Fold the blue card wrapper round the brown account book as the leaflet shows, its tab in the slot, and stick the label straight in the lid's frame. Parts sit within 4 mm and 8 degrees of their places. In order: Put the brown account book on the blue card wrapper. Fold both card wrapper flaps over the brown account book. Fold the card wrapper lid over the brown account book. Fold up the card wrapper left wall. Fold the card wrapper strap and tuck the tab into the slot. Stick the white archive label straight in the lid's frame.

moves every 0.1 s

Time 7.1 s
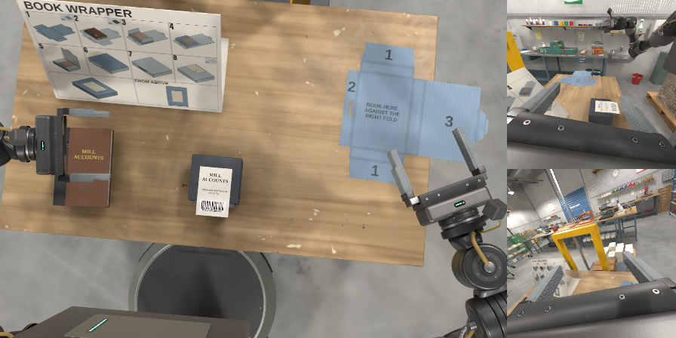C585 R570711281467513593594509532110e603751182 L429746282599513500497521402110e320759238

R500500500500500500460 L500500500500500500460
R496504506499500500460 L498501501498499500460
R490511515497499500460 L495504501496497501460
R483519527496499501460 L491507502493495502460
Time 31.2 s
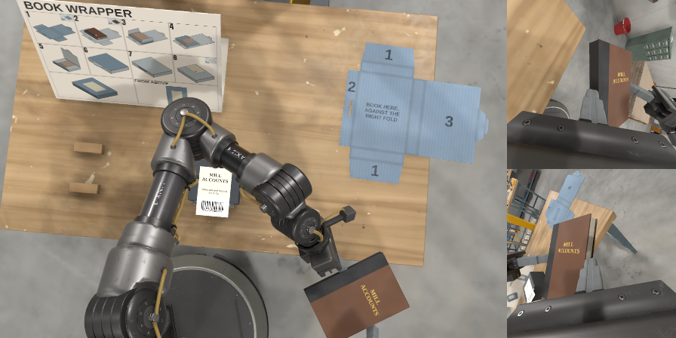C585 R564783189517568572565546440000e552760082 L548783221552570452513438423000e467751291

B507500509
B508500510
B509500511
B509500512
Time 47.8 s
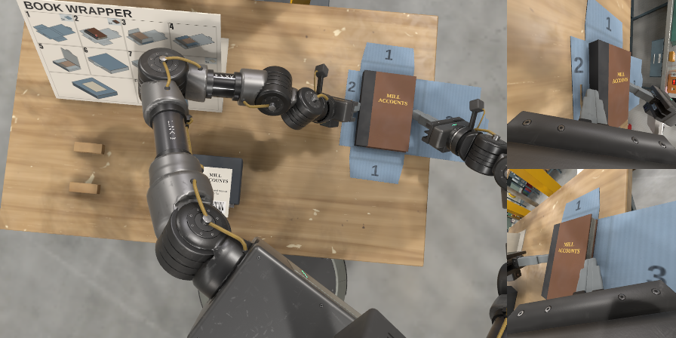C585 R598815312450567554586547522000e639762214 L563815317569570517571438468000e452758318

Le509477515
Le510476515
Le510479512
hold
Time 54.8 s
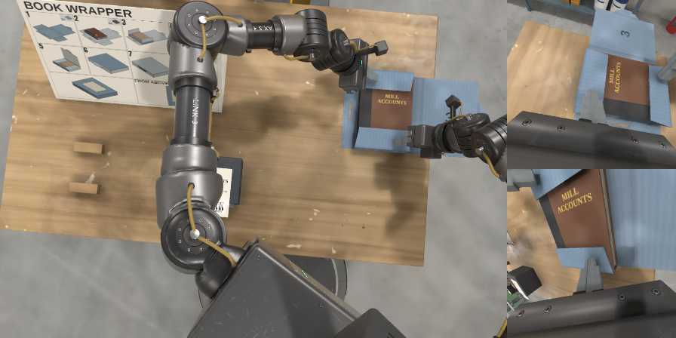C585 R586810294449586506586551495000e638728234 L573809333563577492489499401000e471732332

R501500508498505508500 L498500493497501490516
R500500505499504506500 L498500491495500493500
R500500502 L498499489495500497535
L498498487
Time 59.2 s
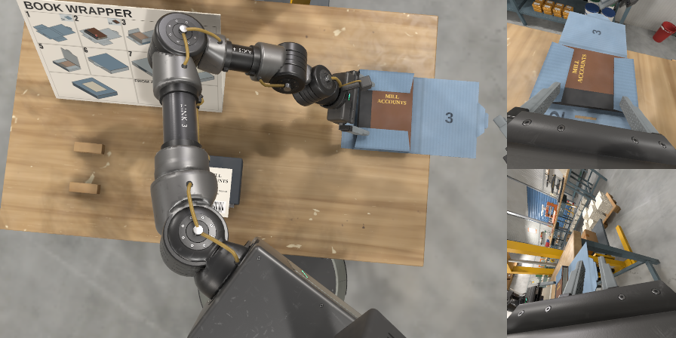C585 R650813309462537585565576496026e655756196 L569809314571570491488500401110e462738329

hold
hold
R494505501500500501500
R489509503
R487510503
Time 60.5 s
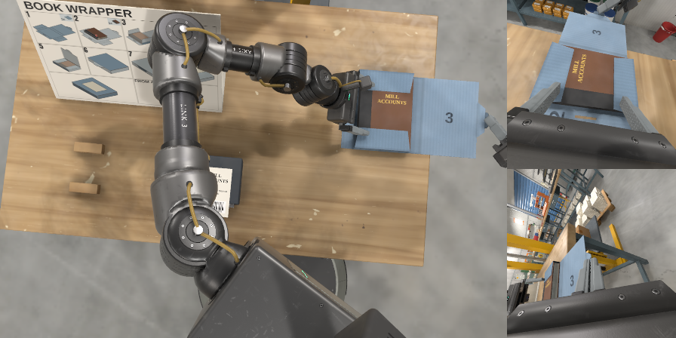C585 R645816310464546581574567495001e654755198 L569809314571570491488500401110e462738329

R500499501493495484500
R500499501492495482500
R499499501491495482500
R499500500491496482500
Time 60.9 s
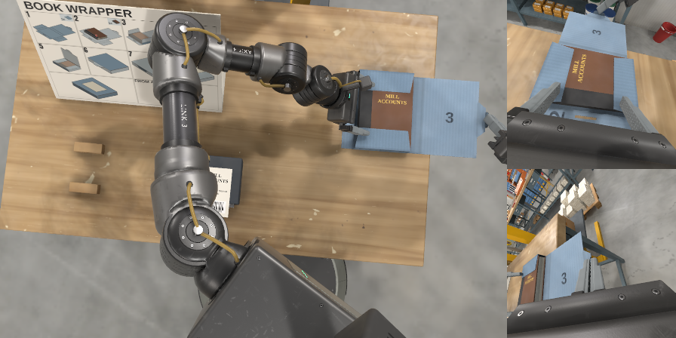C585 R645816310474562574589545494001e657747201 L569809314571570491488500401110e462739329

R499500500491496482500
R498501500490497482500
R498500501490497482500
R498501501490498483500e494479523
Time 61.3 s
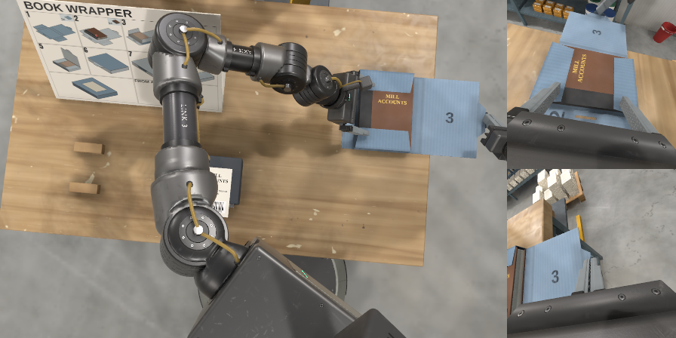C585 R644816310490576564598519493001e657739207 L569809314571570491488500401110e462739329

R498501501490498483500
R498500501490499482500
R498500501490499482500
R498501501490500483500
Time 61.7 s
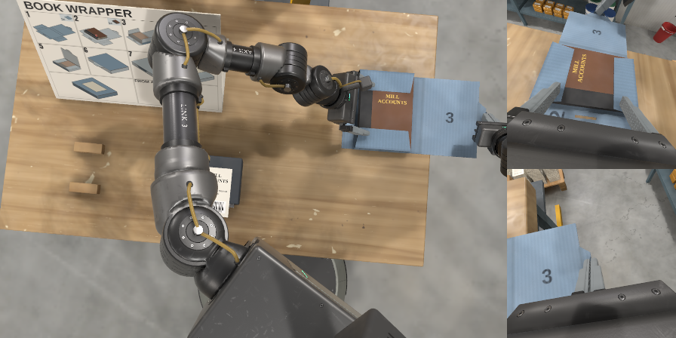C585 R644816311510583554599492493001e653732217 L569809314571570491488500401110e462739329

R498502501490501483500
R498502501490501483500
R498501501490502483500
R498502500490503483500
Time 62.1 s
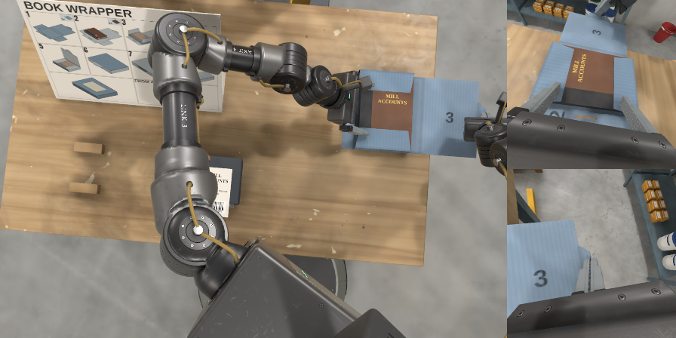C585 R643816311533584543594466494001e644729228 L569809314571570491488500401110e462739329

R498503500490503483500
R498503500490504483500
R498502500492504485521
R498501500497501497500
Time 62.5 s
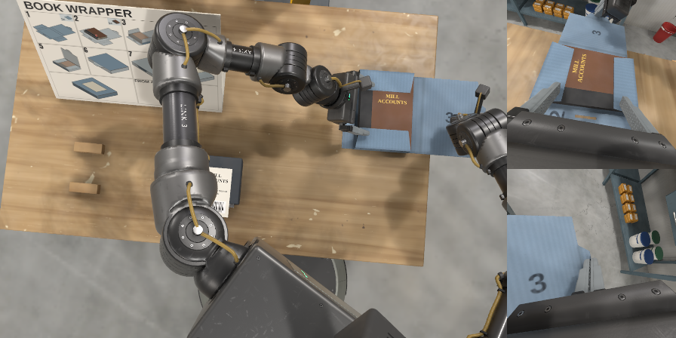C585 R643816311554578533583445495001e629730239 L569809314571570491488500401110e462739329

R498500500503499511500
R499497500507497519500
R496495499508497519480
R495491496507498514500
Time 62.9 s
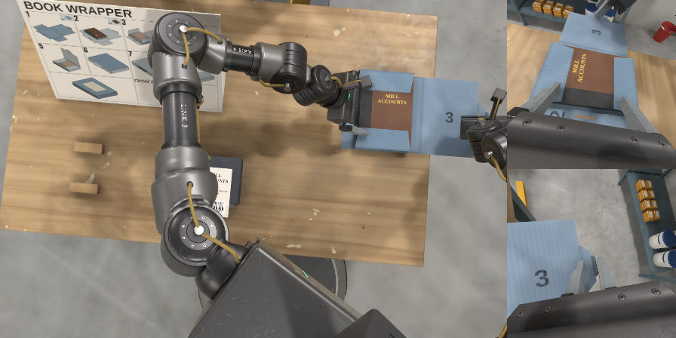C585 R642815311534585541594466493022e640728232 L569809314570570491488500401110e462738329

R491489492506499511500
R486493486507500511500
R482500480509500514500
R480504477511500515500
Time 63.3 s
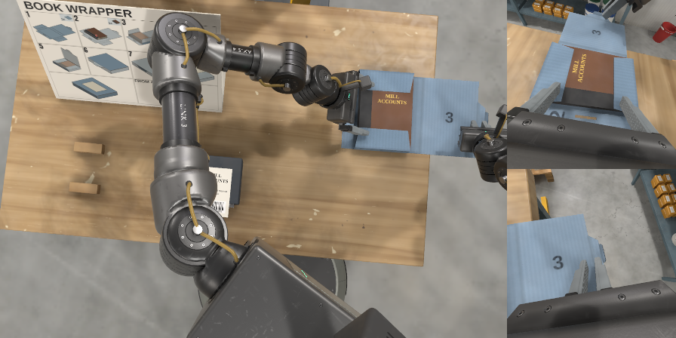C585 R636813304519584551598483491006e651728221 L569809314571570491488500401110e462738329

R480503477512500516500
R479503476512500516500
R479502477511500516500
R479502477511499515500
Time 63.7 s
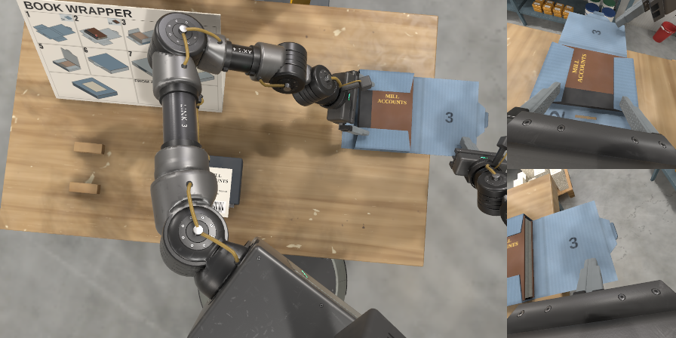C585 R627813294502577564599506490000e660735203 L569809314571570491488500401110e462738329

R479502477512499515500e512519458
R480502477512500515500
R481505478511500515500
R484515481509500512500
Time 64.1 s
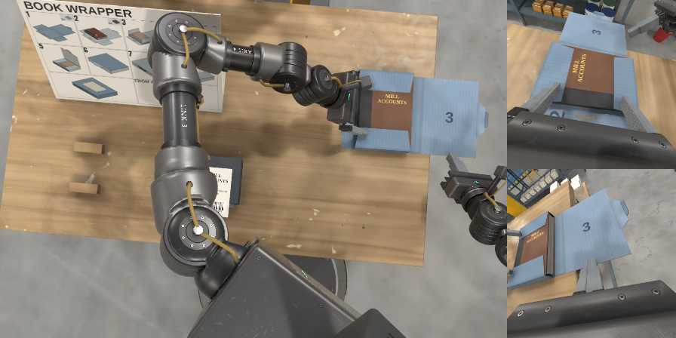C585 R619815285487565575596528492000e664744187 L569809314571570491488500401110e462738329

R489524486507500509500
R494526493504500505500
R498522498
R500513500
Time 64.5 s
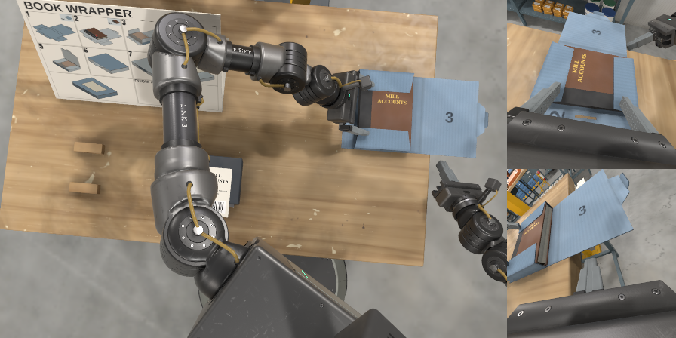C585 R617824282483561578594534494000e662753181 L569809314570570491488500401110e462738329

R500505500
hold
hold
hold
R501500506
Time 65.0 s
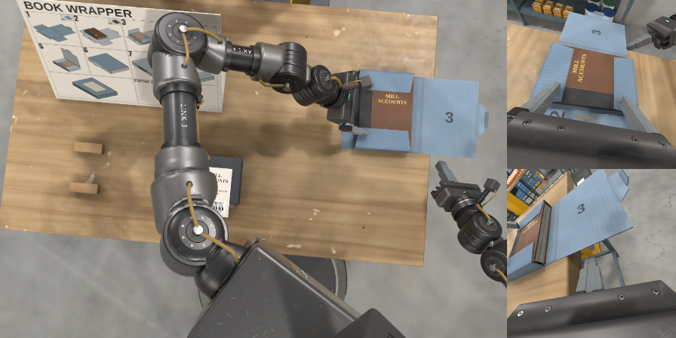C585 R617825282483561578594534494000e661754181 L569809314571570491488500401110e462738329

R501500512
R502499515
R502498514
R499487509498499504500
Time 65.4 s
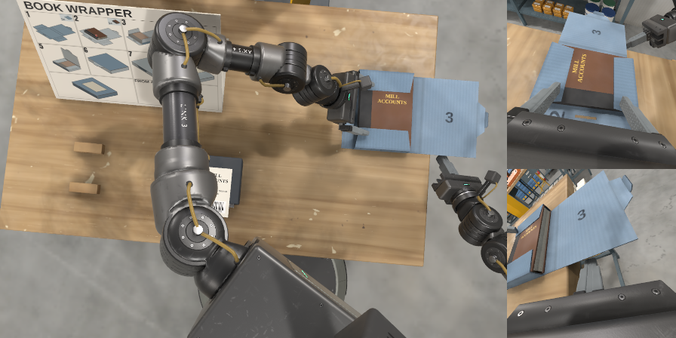C585 R618824287483561578594534494000e660754185 L569809314571570491488500401110e462738329

R496477503496498508500
R493472500495497510500
R489473500494497510500e508477507
R485475501494497510500e506479509
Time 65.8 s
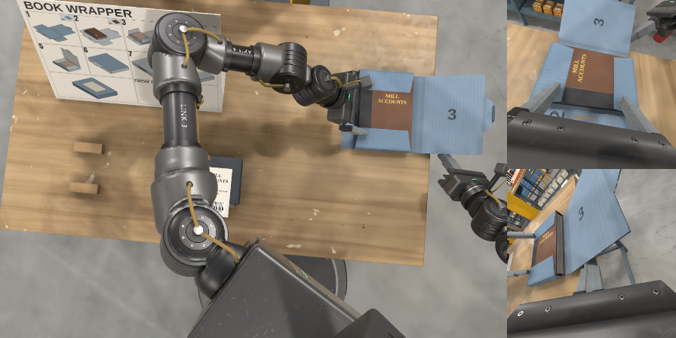C585 R615815288473563573589545494000e663746187 L569809314571570491488500401110e462738329

R484475501495497510500
R486471501495496510500
R489466502495496510500
R486473511495496510500
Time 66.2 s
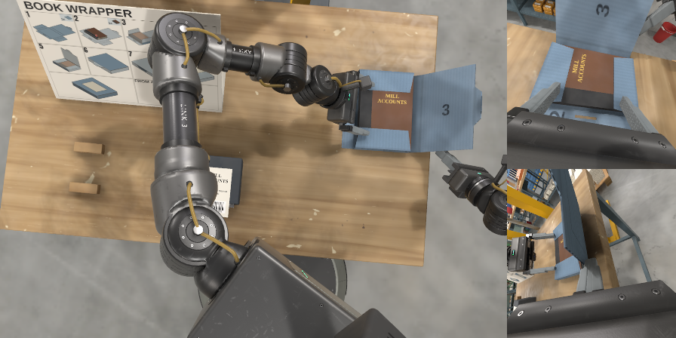C585 R609803288461564566582557494000e665738190 L569809314571570491488500401110e462738329

R480487522495496510500
R477501534496496510500
R480510541496496509500
R489514544495495506500
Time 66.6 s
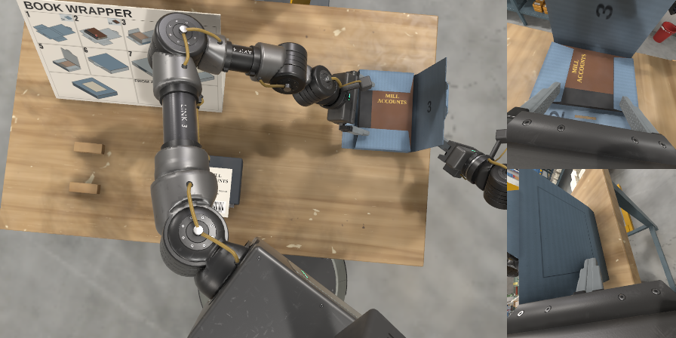C585 R601801300448561560574567495000e659739203 L569809314571570491488500401110e462738329

R498516544495495502500
R503517544495496500500
R503516541496496500518
R502508527498498501500
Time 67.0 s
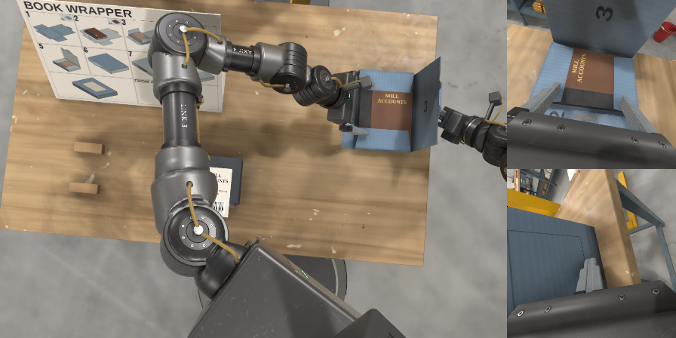C585 R601808318443564551572569496000e645739223 L569809314571570491488500401110e462738329

R500502511499500501537
R500499502500501502500
R499499500501500504537
R496500500501500504500
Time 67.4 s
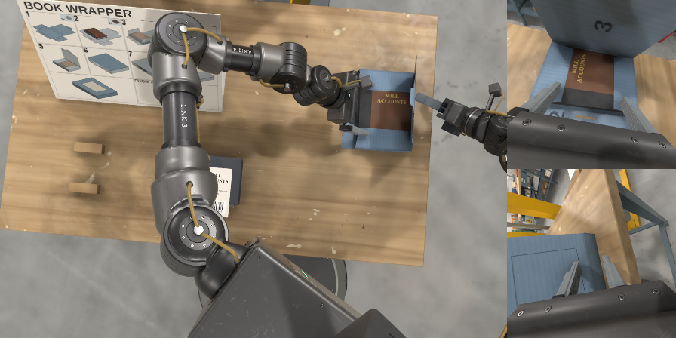C585 R601808321440562551570571495047e642740226 L569809314571570491488500401110e462738329

R492500501500500503527
R486497501500500501500
R483495501500500498500
R485496501500500495500
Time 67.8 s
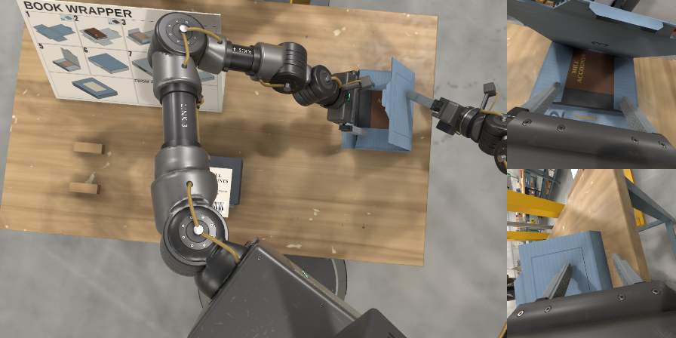C585 R597807321439561551569572495074e642740226 L569809314571570491488500401110e462738329

R487497501499500492500
R489500500499500488500
R489501500499500486500
R490504500499500485500
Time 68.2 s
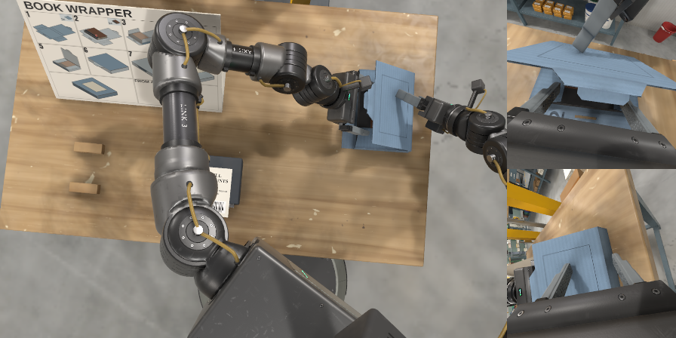C585 R592807321449570550579561495074e641736228 L569809314571570491488500401110e462738329

R491505501499500486500e491485514 L499502500
R494505501499500488500e491487513 L497500500500497500500
R497504501499500491500e493492508 L492498501500494500500
R497504500499500490500 L481498502500495500500
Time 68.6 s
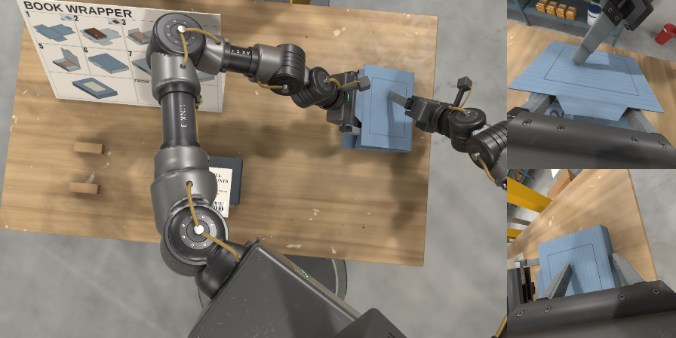C585 R589808321462578550588547494074e638732233 L568809314571570494492500400110e460739329

R497504500499500489500 L469499503500498501460
R498503500499500492500 L464498503500499501460
L466497503500500500460
L479498502500500500460
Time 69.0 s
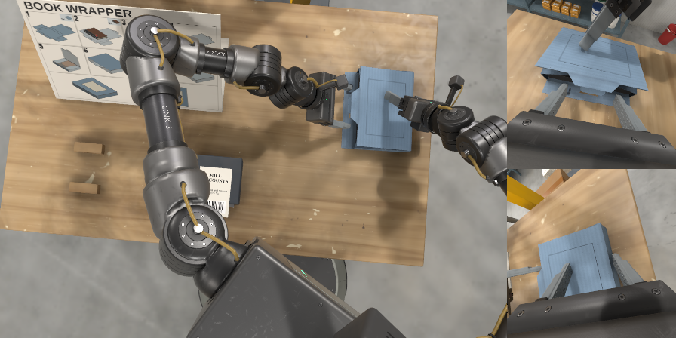C585 R589809322471582549593537494074e635730235 L555808315571571496494500400077e448736327

L492499500500500500463
Le500497501
hold
hold
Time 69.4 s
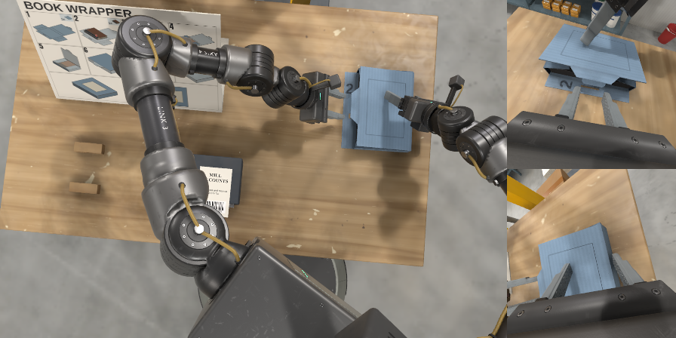C585 R589809322470582549593537494074e635730235 L553808315571571496494500400040e446735326

hold
hold
L501501505500500503500
L500502510500500506500
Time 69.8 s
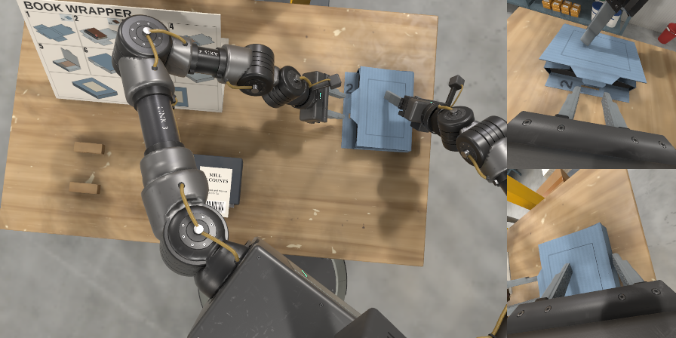C585 R589809321471582549593537494074e635730235 L553808316570571496494500400040e446735327

L500502512501500507500
L500501512501500507500
L500501512500500507500
L501501512500500507500
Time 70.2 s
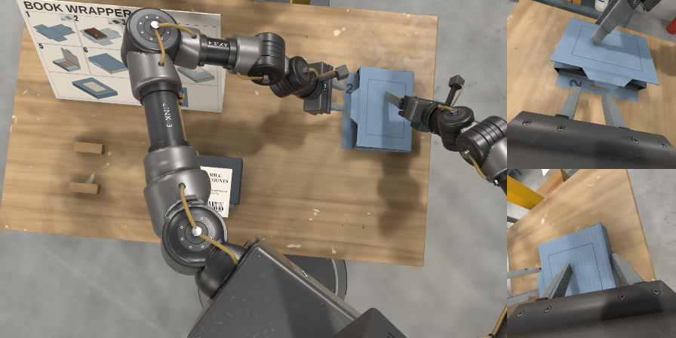C585 R589809321470582549593537494074e635730235 L553809321562578496494500400040e451732329

L505500506501500507500
L509499502501500505500
L510498499500500500500
L509498499499500494500
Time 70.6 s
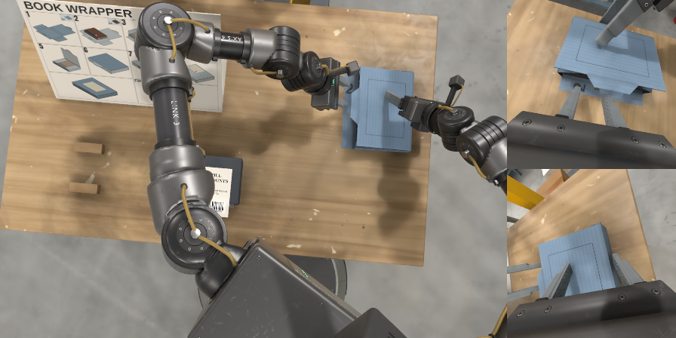C585 R589810321470582549593537494074e635730235 L556809322558581496494500400040e457730330

L507497499499500490500
L507496500499500488500
R499501500 L507496500500500488500
L507496500500500489500
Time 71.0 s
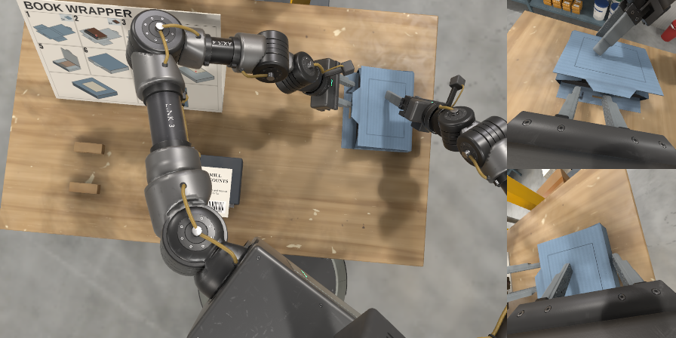C585 R589809321470582549593537494074e636730235 L558807322569572495493500400040e452734328

L507495500499500491500
L505496500499500494500
L498501500500500503500
L489506501501500513500
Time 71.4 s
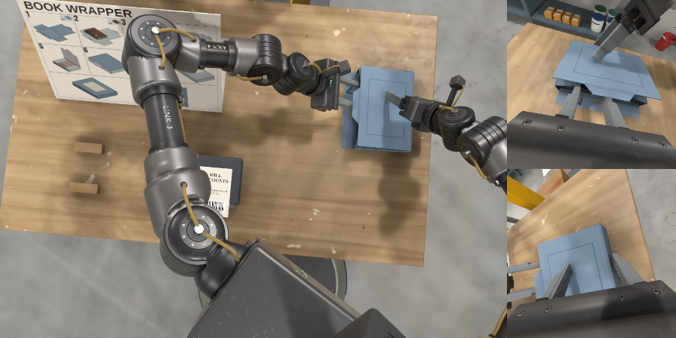C585 R589809321470582549592537494074e636730235 L560807322574568495493500400040e450736328

L484507501501500518500
R499501500500500499500 L482507501501500518500
R499502500500500496500 L486506501502500514500
R498503500499500493500 L492503500501501510500
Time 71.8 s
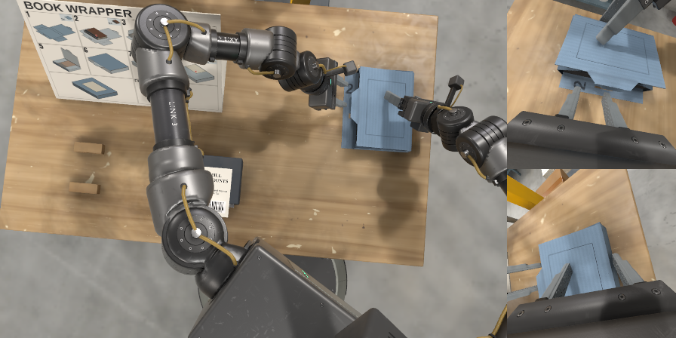C585 R589810321472582549593536494074e635730236 L554809322557582496493500400040e456730330

R498505500499500489500 L495502500501503510500
R498505501499500487500 L496502500501504512500e524487506
R498505501499500488500 L496501499501505514500e531484506
R498504501499500492500 L495501499502505516500e533482506
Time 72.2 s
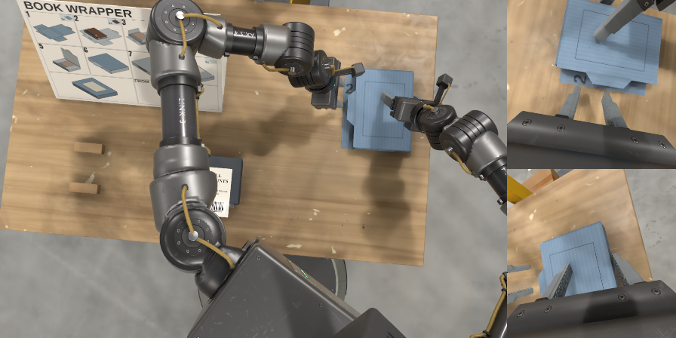C585 R588811322486587548598520493074e629727240 L552810322543590495488500401040e465726332

R499503500 L494501500502505517500e537484504
R499503500499500498500 L493501500502505518500
L494500501502506518500
L493501500501506518500
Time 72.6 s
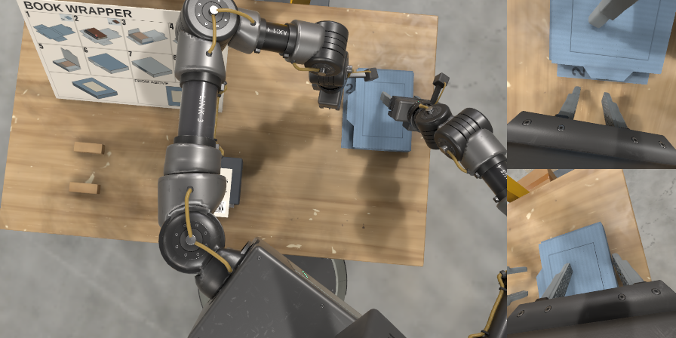C585 R588811322489587548598516493074e628726241 L549810322519598495481499402040e480720334

R499504500 L494501501501505517500
L495503501502505516500
L501511500502504512500
L506519500501503508500
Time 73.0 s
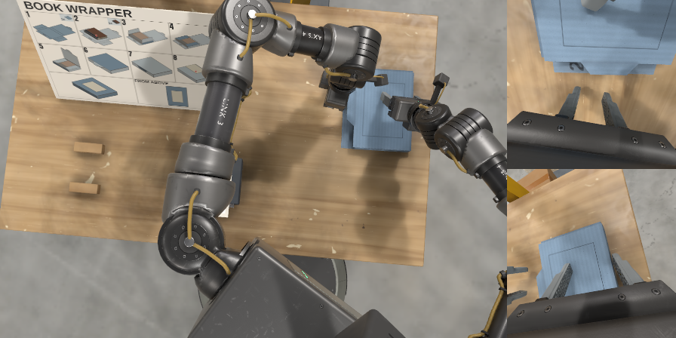C585 R588811322489587548598517493074e628726241 L548812322497600497474496403040e495717332

L505520500
L503515500
hold
hold
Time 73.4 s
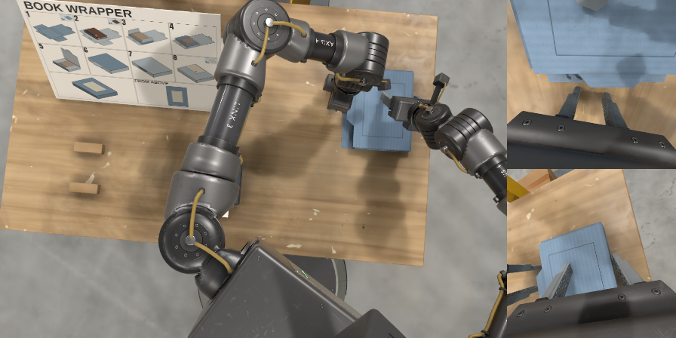C585 R588811322489587548598517493074e628726241 L549818322494600497473496404040e500721330

L500502500
hold
hold
L503501501500499500500
L506500501
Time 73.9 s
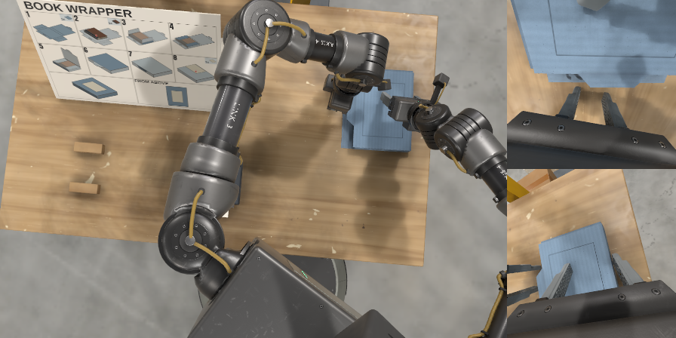C585 R588811322489587548598517493074e628726241 L550818322494600498474496403040e500721330

L509500501499499500500
L509500501
hold
L504500500
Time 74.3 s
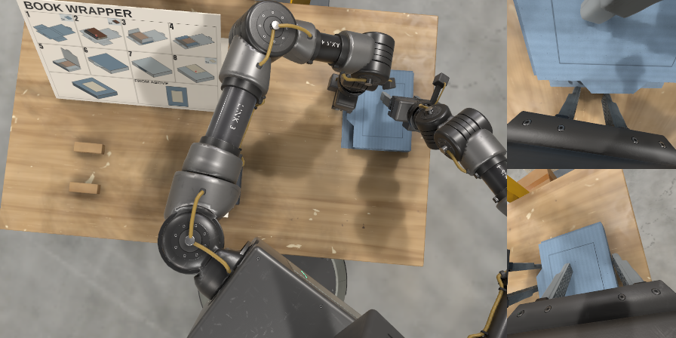C585 R588811322489587548598516493074e628726241 L552818322493600497475495403040e503721329

R499504500 L504498500
L504496500
L505494500
L505493500
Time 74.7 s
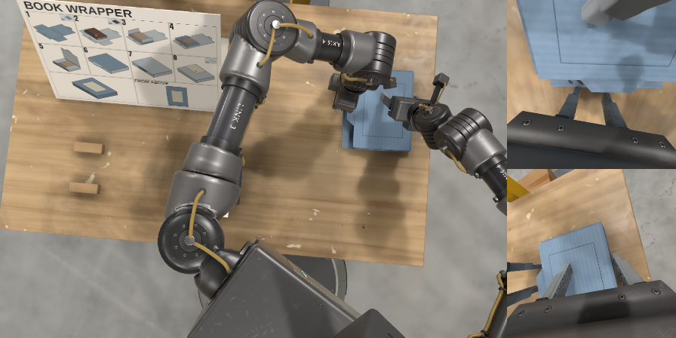C585 R588811322489587548598516493074e628726241 L552816322493600496475495403040e503721329

L506493500
L507493500e504490500
L508493500e504486499
L507494500e503490500
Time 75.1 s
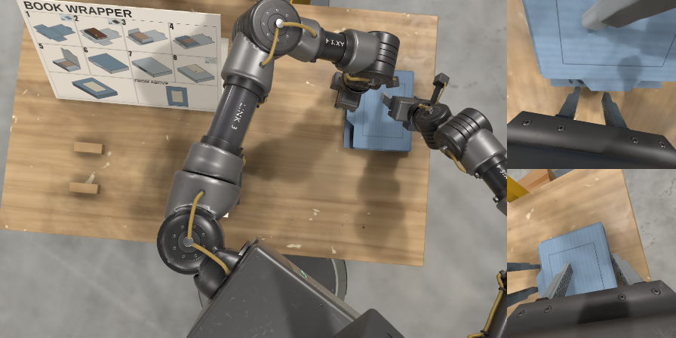C585 R588811322489587548598516493074e628726241 L553814322493600496475495403040e504717329

R499504500 L499496500498499496500e487494504
L491500500496498494500
L490506501494497492500
L494514501493497492500
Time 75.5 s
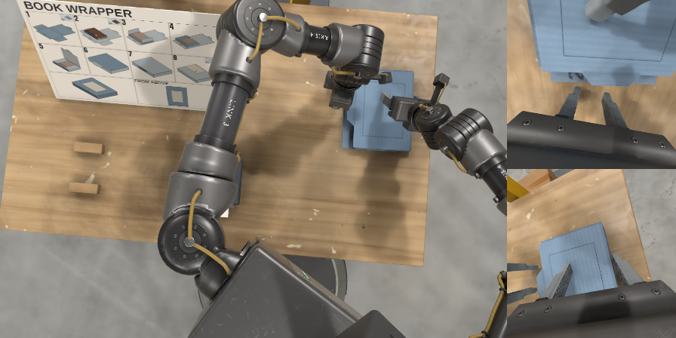C585 R588811322489587548598517493074e628726241 L550815322501600490478491403040e497717331

L503510501494498493500
L509503500495499494500
R500504500500499501500 L509497500494500495500
R500503500500500502500 L506494500492502494500
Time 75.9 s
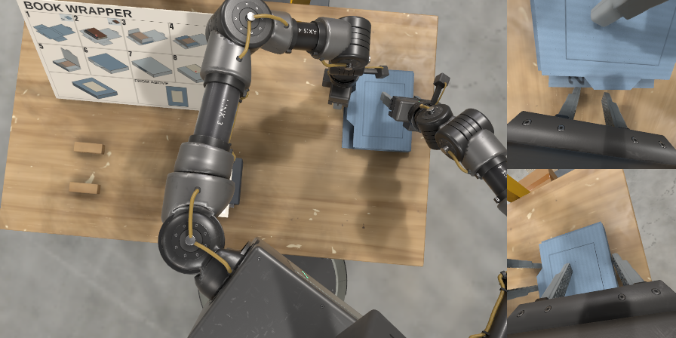C585 R588811322487587548598518494074e628726241 L552816322509598482478484404040e492720332

R500501500500500505500 L506492501491505492500
R500500500500500508500 L506492501490507491500e487504502
R500499500501500510500 L507492501489508491500e490507501
R500499500501500509500 L507493501487510491500e498506500
